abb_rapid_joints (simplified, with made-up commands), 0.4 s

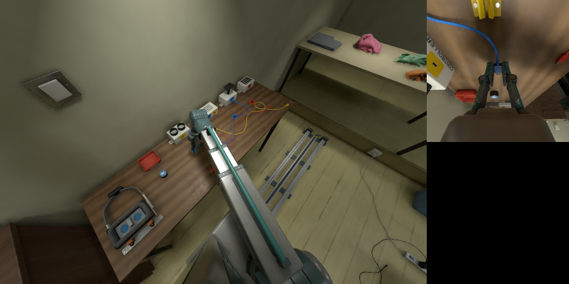R joints -69 89 80 80 13 -94 -112, 214 577 48, -25 -1 -97, 3 -100 0, 16. Torso joints 593. Base. Camera 3 218 768, 37 37 -85, 70 -71 0
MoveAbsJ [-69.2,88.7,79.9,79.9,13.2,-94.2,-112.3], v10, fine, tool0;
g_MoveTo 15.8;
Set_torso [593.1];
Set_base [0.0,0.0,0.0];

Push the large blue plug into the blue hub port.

MoveAbsJ [-60.0,92.9,109.5,109.5,12.6,-100.2,-119.6], v300, fine, tool0;
g_MoveTo 0.0;
